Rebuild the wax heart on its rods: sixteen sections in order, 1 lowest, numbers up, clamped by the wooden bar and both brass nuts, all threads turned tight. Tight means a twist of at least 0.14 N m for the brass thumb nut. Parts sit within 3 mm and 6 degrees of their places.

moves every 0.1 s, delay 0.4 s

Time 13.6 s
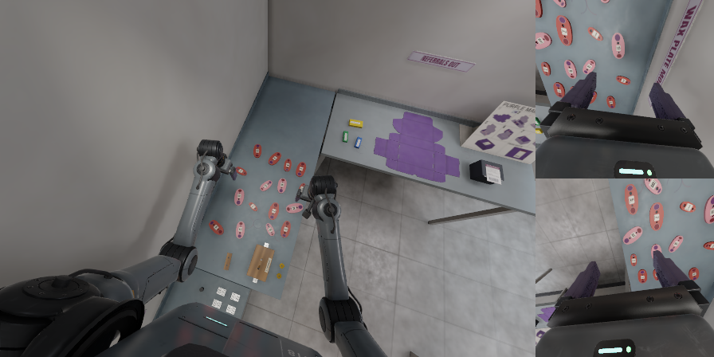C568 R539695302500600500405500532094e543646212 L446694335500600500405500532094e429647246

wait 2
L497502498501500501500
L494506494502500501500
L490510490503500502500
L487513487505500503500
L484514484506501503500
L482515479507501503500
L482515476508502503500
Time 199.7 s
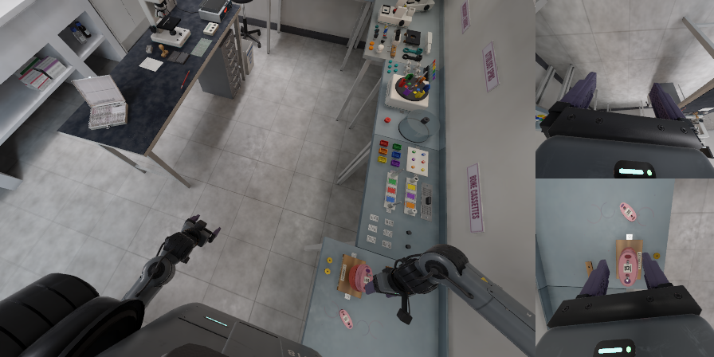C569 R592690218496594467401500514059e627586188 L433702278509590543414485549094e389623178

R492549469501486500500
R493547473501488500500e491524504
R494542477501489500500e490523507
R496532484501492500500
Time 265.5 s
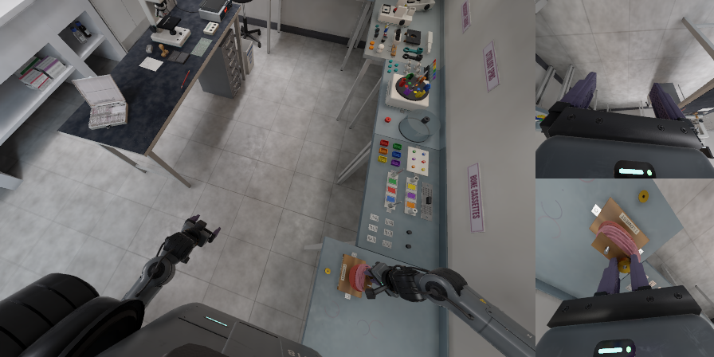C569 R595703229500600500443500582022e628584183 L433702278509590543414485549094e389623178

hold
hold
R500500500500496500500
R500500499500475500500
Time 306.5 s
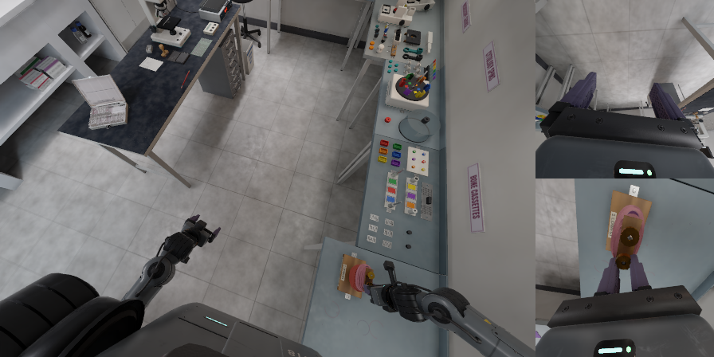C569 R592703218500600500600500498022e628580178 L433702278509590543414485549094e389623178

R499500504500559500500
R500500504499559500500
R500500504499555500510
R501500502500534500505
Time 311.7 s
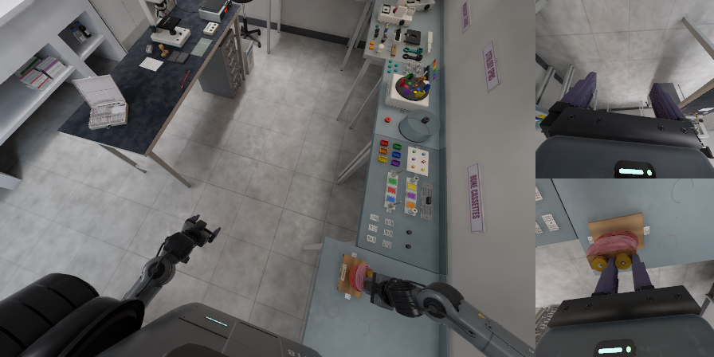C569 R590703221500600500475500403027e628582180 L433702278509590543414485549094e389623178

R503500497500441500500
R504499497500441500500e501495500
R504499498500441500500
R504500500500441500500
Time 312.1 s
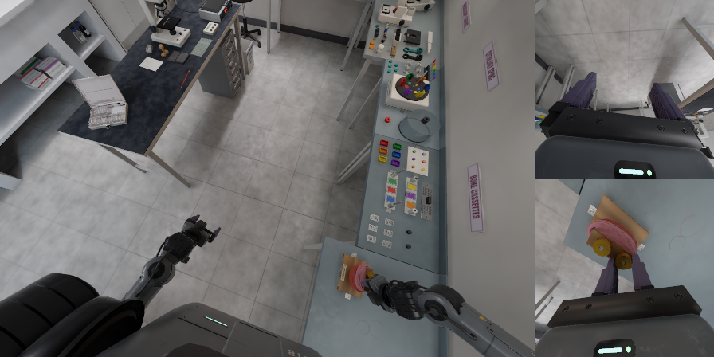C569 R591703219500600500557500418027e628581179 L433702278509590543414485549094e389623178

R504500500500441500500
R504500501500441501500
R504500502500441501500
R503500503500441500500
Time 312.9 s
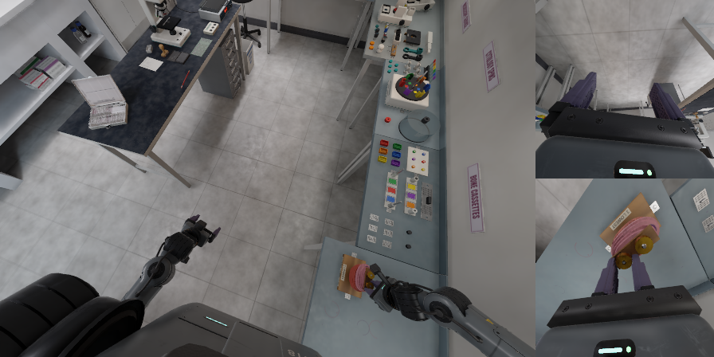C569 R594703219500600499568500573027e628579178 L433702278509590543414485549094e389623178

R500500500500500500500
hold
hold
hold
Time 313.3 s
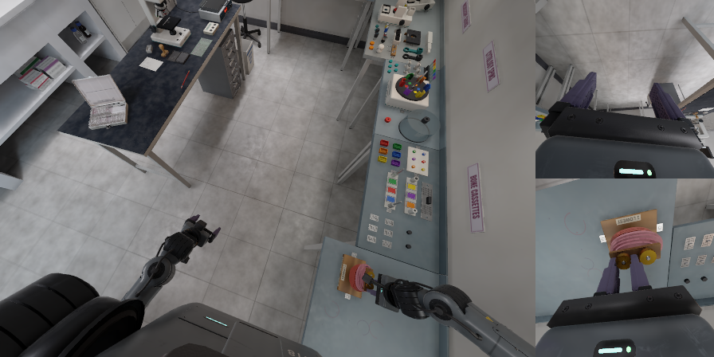C569 R594703220500600499532500595023e628580179 L433702278509590543414485549094e389623178

R499500498500525500500
R498500496500550500500e500498500
R497500497500558500500
R497500497500559500500
R496500498500559500500
R496500499500559500500
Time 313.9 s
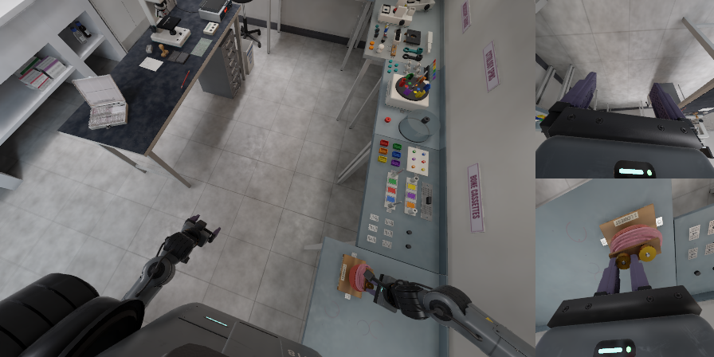C569 R594703219500600500555500583022e628580178 L433702278509590543414485549094e389623178

R496500500500559500500
R496500501500559500500
R496500502500559500500
R497500502500559500500e500501505
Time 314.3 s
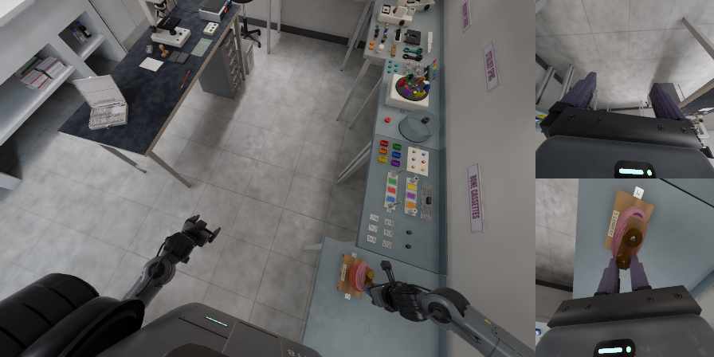C569 R593703218500600500600500509022e628580178 L433703278509590543414485549094e390623178

R498500503500559500500
R498500503499559500500
R499500504499559500500
R500500504500555500510
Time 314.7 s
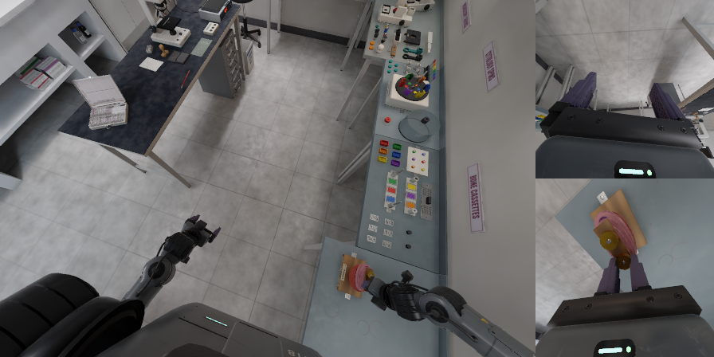C569 R591703219500600500569500428022e628581178 L433703278509590543414485549094e389623178

R500500502500534500505
R500500500499512500500
R500500500
R500500501500500500500
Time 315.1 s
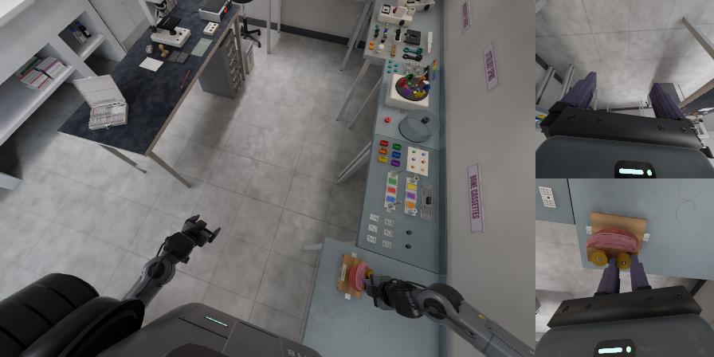C569 R590703221500600500488500401022e628582179 L433703278509590543414485549094e389623178

hold
R500500499500496500500
R500500498500475500500
R500500496500453500500
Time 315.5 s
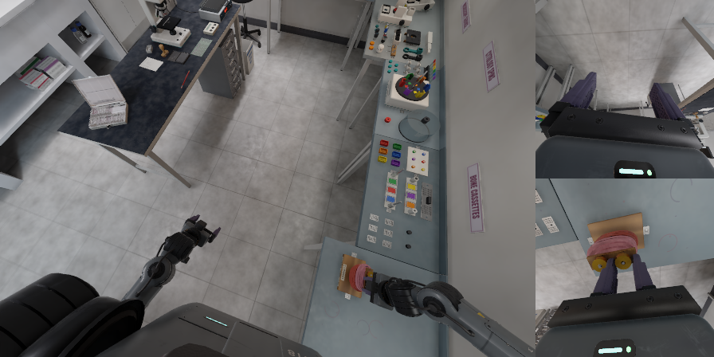C569 R590703221500600500468500405027e628582180 L433703278509590543414485549094e389623178

R501500496500443500500
R501500496500441500500
R502500496500440500500e502494500
R503500497500441500500e502494500
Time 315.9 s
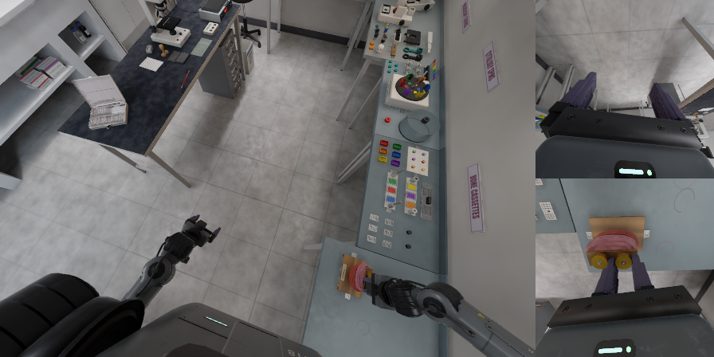C569 R590703221500600500494500400027e628582180 L433703278509590543414485549094e389623178

R504499499500442500500
R504500498500441501500
R504500499500441501500
R504500500500441500500
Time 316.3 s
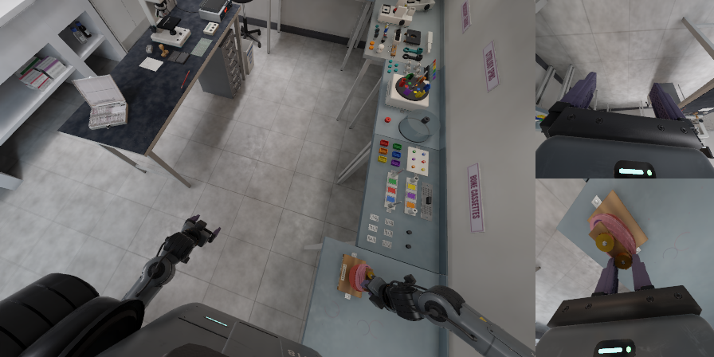C569 R591703219500600500574499433027e628581179 L433703278509590543414485549094e389623178

R504500501500441500500
R504500502500441500500
R503500503500441500500
R502500503500445500473
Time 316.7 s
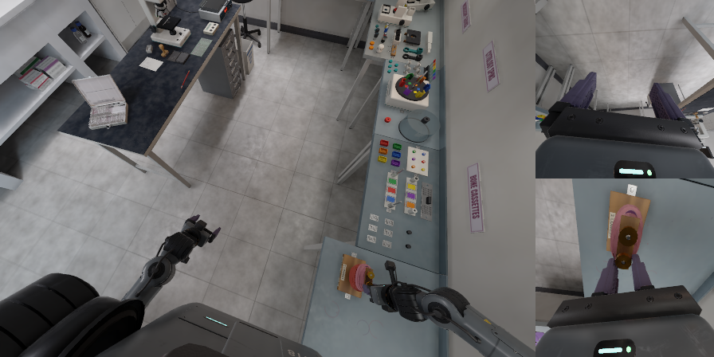C569 R593703218500600499599500515027e628580178 L433703278509590543414485549094e389623178

R501500502500465501500
hold
hold
hold
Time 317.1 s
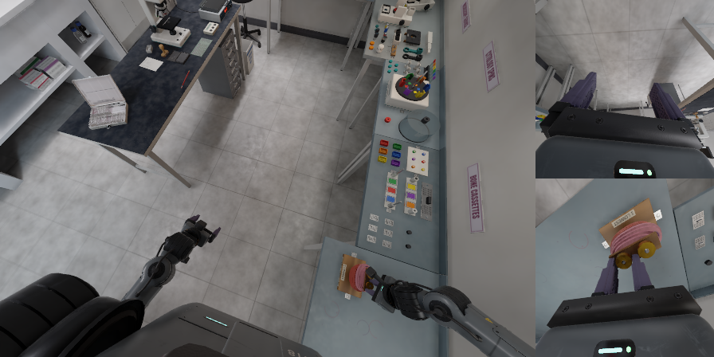C569 R594703219500600499550500586027e628580178 L433702278509590543414485549094e389623178

R499500500500500500500
R499500499500504500500
R499500498500523500500e501497502
R498500497500544500500
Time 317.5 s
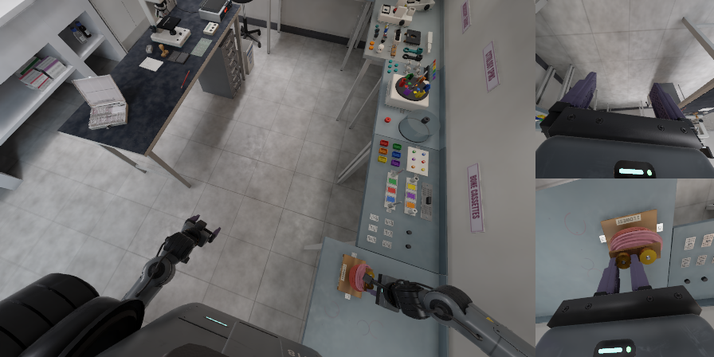C569 R595703220500600500532500595022e628580178 L433702278509590543414485549094e389623178

R497500497500553500500
R496500497500555500500
R496500498500555500500
R496500499499555500500
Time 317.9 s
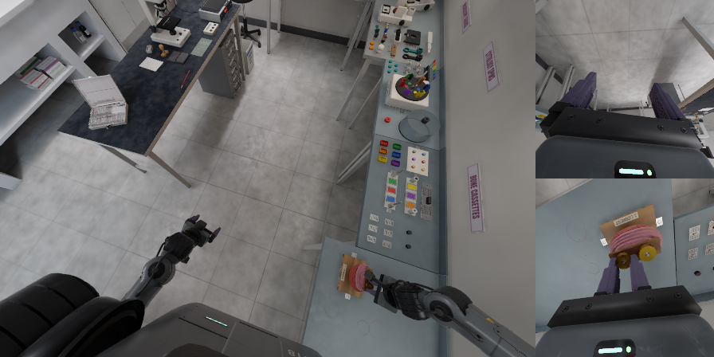C569 R594703219500600500554500584022e628579179 L433702278509590543414485549094e389623178

R496500500499555500500
R496500501500555500500
R496500502500555499500
R497500502500555499500
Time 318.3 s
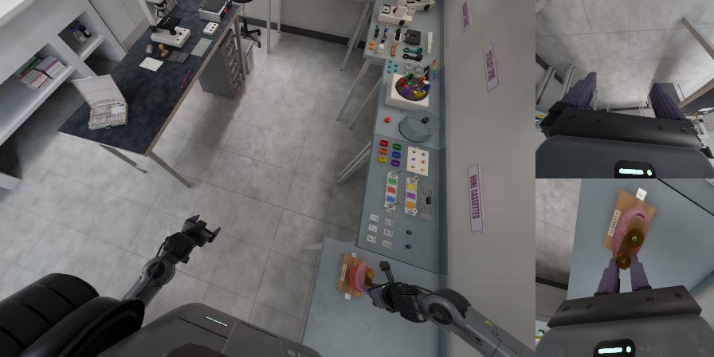C569 R593703218500600500599500517022e628579178 L433702278509590543414485549094e389623178

R498500503500556500500e500501505
R498500503500555500500
R499500504500555500500
R500500503500552500500
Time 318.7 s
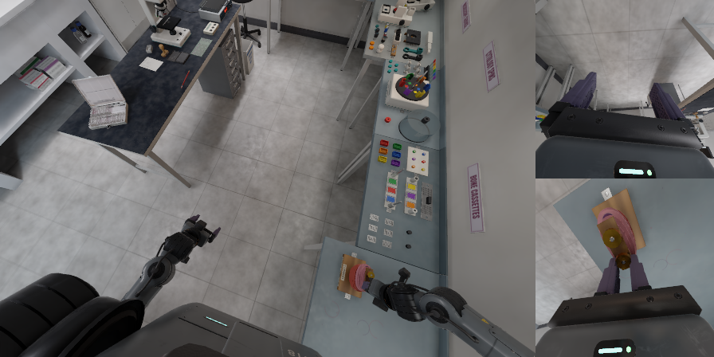C569 R591703219500600500585500447022e628581178 L433702278509590543414485549094e389623178

R501500502500532500500
R501500500499511500500
hold
hold
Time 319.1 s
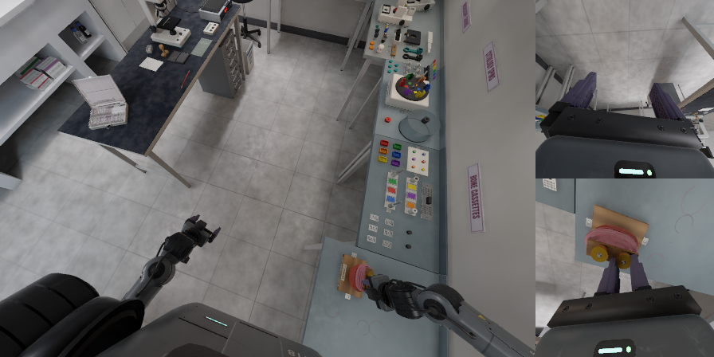C569 R590703220500600500507500400022e628581179 L433702278509590543414485549094e389623178

R501500499500500500510
R501500499500500500505
hold
hold
hold
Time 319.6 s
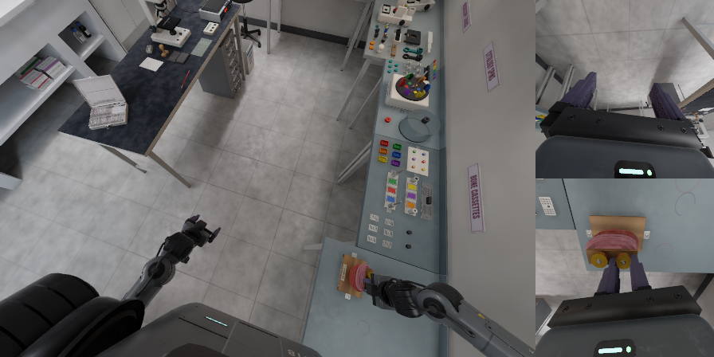C569 R590703221500600500488500401022e628582180 L433702278509590543414485549094e389623178

hold
R500500500500497500500
R500500499500478500500
R500500497500459500500
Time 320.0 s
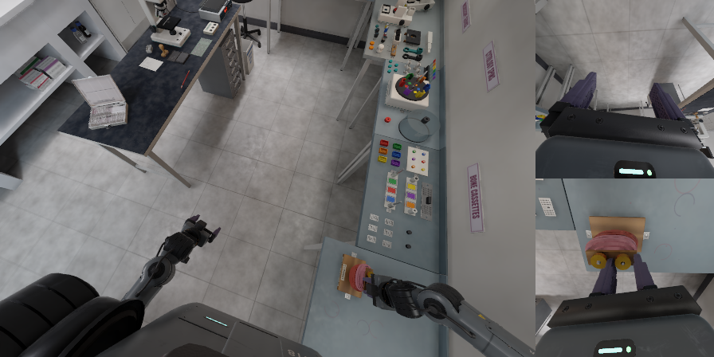C569 R590703220500600500488500401032e628582179 L433702278509590543414485549094e389623178

R500499496500450500500
R501499497500449500500
R502500498500449500500
R503500499500448500500e501496501
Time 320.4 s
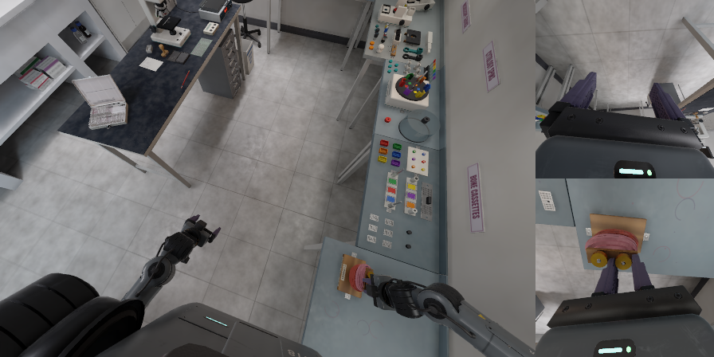C569 R590703220500600500503500400027e628582179 L433702278509590543414485549094e389623178

R504500500500448500500
R504500502500452500473
R502500501500470500500
hold
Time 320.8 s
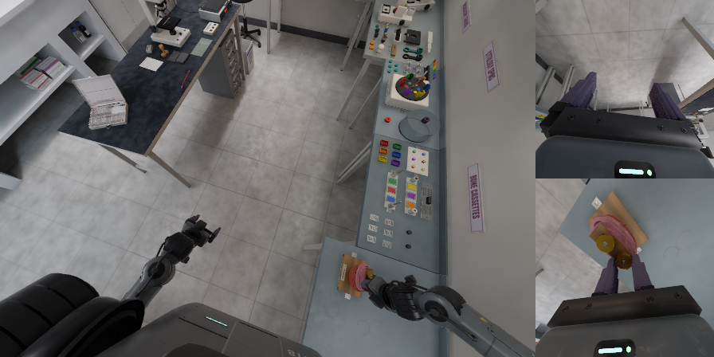C569 R591703219500600500571500430027e628581178 L433702278509590543414485549094e389623178

hold
hold
hold
hold
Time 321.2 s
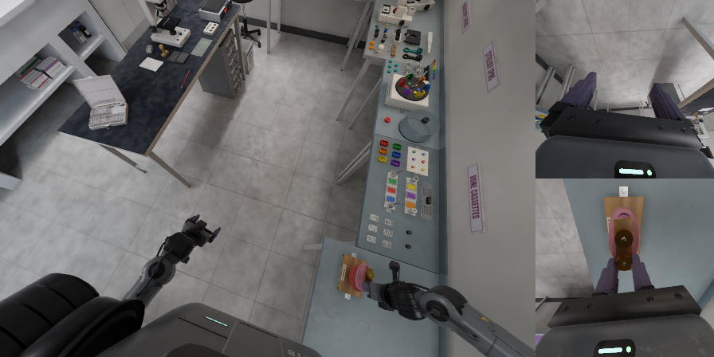C569 R592703219500600500599500487027e628580179 L433703278509590543414485549094e389623178

hold
R500500500500511500500
R499500500500521500500
R500500500500516500500
R500500500
hold
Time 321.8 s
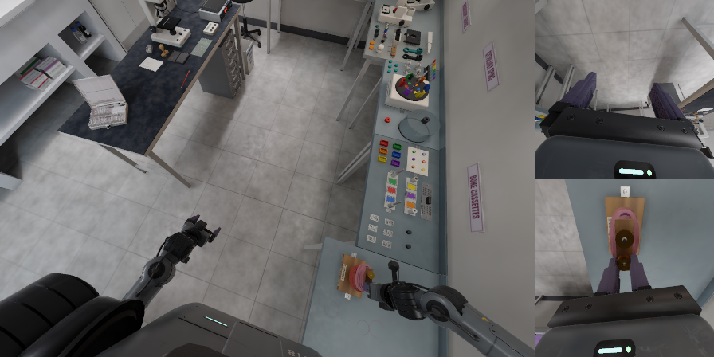C569 R592703219500600500599500488022e628580179 L433703278509590543414485549094e389623178

hold
R500500500500512500500
R499500500500522500500
R500500500500516500500
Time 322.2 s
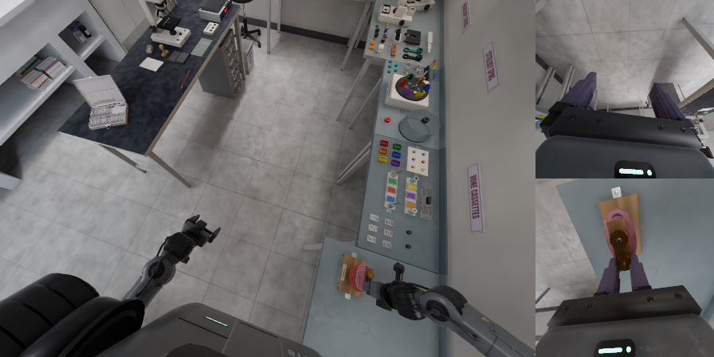C569 R592703219500600500595500468022e628581179 L433703278509590543414485549094e390623178

R500500500500506500500
hold
hold
R500500500500512500500
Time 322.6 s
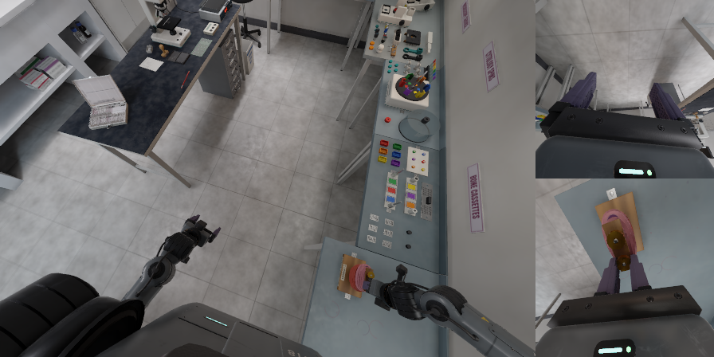C569 R592703219500600500589500454022e628581179 L433703278509590543414485549094e390623178

R500500501500522500500
R500500501500517500500
R500500500
R500500500500503500500
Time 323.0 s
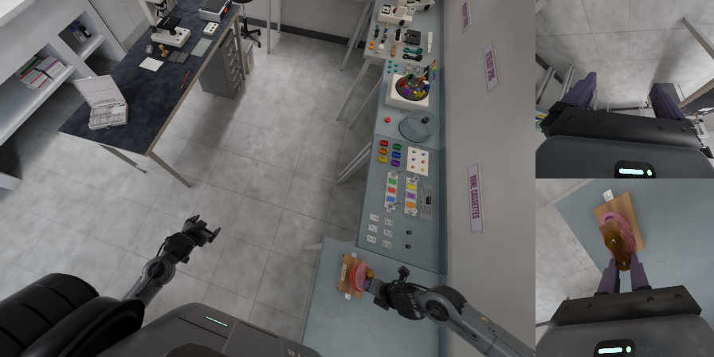C569 R592703219500600500586500450022e628581179 L433703278509590543414485549094e389623178

hold
hold
R500500500500501500510
R500500500500501500506
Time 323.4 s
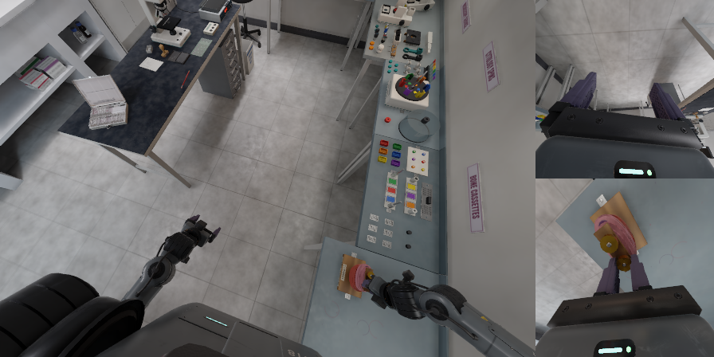C569 R592703220500600500575500433023e628581179 L433703278509590543414485549094e389623178

hold
hold
hold
hold
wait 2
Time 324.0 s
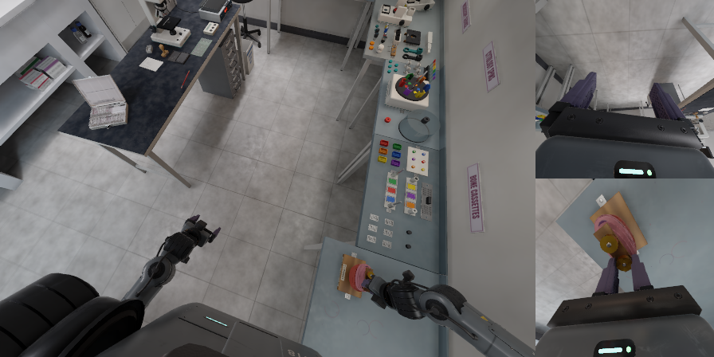C569 R592703220500600500574500433033e628581179 L433703278509590543414485549094e389623178

R500490500
R500481500500498500500
R502484505500487500503
R504491510500474500500
R504496515500464500500
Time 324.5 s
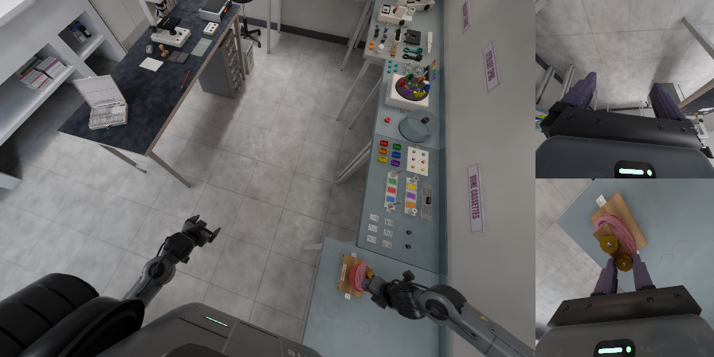C569 R592703220500600500574500432029e628581179 L433703278509590543414485549094e389623178

R505499516500459500500
R505500516500459500500e502500514
R505501515500463500500e501501514
R504506511500473500500
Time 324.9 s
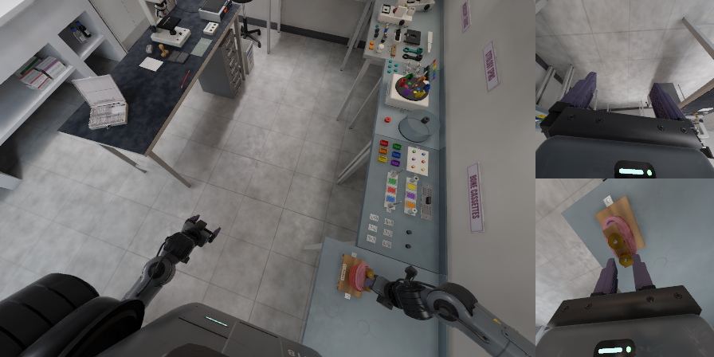C569 R592697221500600500582500443029e628578177 L433703278509590543414485549094e389623178

R502512505499483500500
R501514502500492500500
R500514501500498500468
R500509499
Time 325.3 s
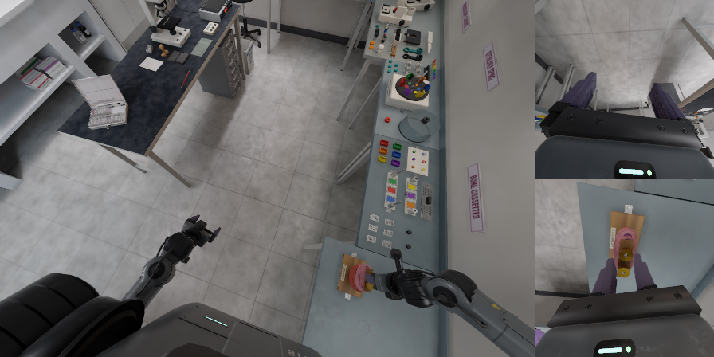C569 R595697229500600500600500506032e629579182 L433702278509590543414485549094e389623178

hold
R500500500
hold
hold
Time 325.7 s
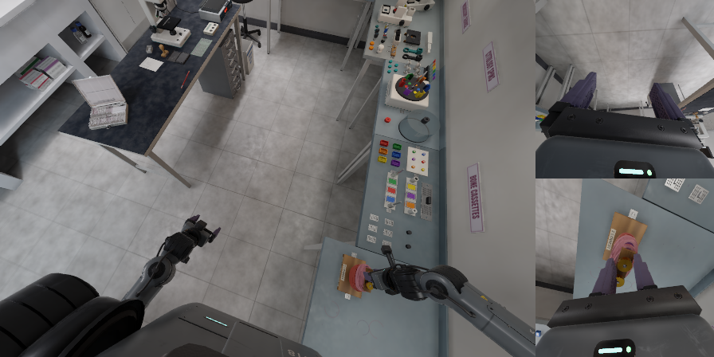C569 R595703230500600499598500521032e628582186 L433703278509590543414485549094e389623178

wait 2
R500500500500512500500
R501500500500521500500
R501500499500517500500
hold
